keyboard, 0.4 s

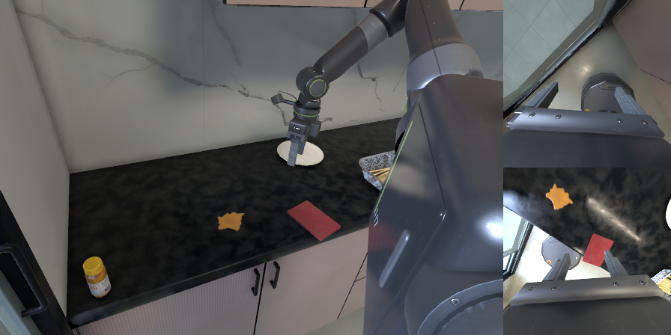R 162 456 724, -4 100 -4, 43 5 90, 66. L -165 759 124, 0 100 0, 34 0 94, 110. Camera 1512, 4 57 82, 100 -8 0

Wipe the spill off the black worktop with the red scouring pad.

R> d38 f56 w13 i1 e7 j1 x5
